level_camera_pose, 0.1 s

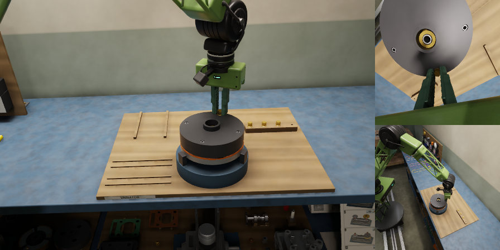R 67 411 735, 0 100 0, -92 0 40, 13. Base. Camera 538, -2 51 86, 100 4 0
R517603434500600500408500540013 B500500500

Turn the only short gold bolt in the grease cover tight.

R517603434500600500409500541026
